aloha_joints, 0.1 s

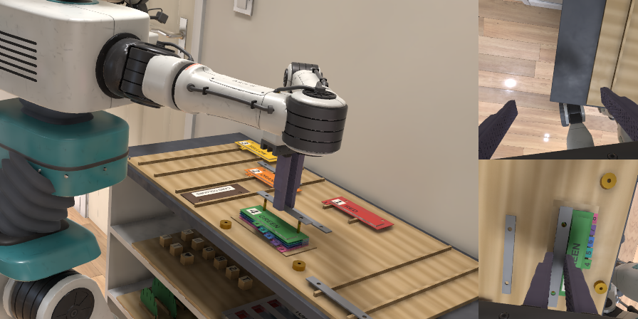R joints 74 90 -76 129 89 -89 -35, 314 -377 875, 0 0 -100, -96 28 0, 17. L joints 101 46 -90 113 -80 94 -112, 410 180 953, 0 0 -100, 0 -100 0, 128. Torso joints 317. Base. Camera -705 -971 1399, 76 54 -35, 61 -79 11
[1.766, 0.795, -1.573, 1.965, -1.392, 1.644, -1.962, 1.00, 1.293, 1.577, -1.323, 2.255, 1.557, -1.545, -0.612, 0.14, 0.317, 0.000, 0.000, 0.000]

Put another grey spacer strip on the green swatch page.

[1.766, 0.795, -1.573, 1.965, -1.392, 1.644, -1.963, 1.00, 1.292, 1.571, -1.324, 2.254, 1.554, -1.543, -0.607, 0.07, 0.317, 0.000, 0.000, 0.000]
